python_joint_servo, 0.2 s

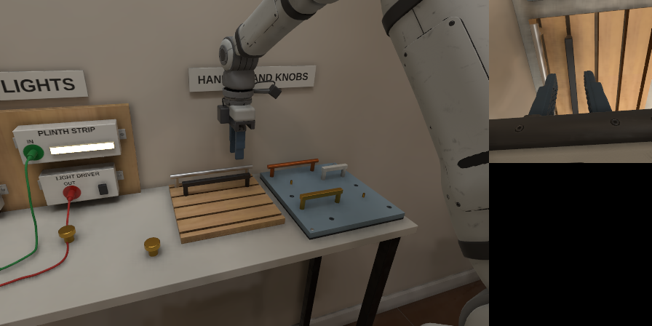R joints 8 32 88 0 60 -80, 640 -80 120, 1 0 -100, -95 31 -1, 32. Torso joints 464. Camera 96 317 412, 71 -55 -43, -60 -80 3
arm.servo_j([0.138, 0.557, 1.531, 0.003, 1.047, -1.393])
arm.gripper.move(0.032)
torso.move(0.464)

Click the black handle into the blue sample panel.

arm.servo_j([0.118, 0.571, 1.533, 0.003, 1.031, -1.373])
